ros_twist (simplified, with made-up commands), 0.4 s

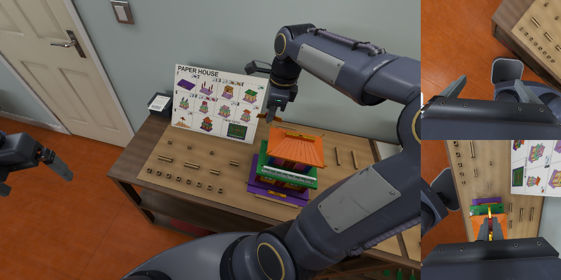R 402 -322 317, 0 0 -100, 84 -55 0, 7. L 324 278 362, 0 0 -100, 0 -100 0, 110. Base. Camera 45 -22 728, 60 -18 -78, -29 -96 0

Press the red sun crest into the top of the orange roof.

right_twist: {linear: {x: -0.128, y: -0.162, z: 0.030}, angular: {x: 0.00, y: 0.00, z: 0.00}}
right_gripper: {position: 0.000}
left_twist: {linear: {x: -0.001, y: 0.000, z: 0.000}, angular: {x: 0.00, y: 0.00, z: 0.00}}
left_gripper: {position: 0.110}
cmd_vel: {linear: {x: 0.000, y: 0.000}, angular: {z: 0.000}}
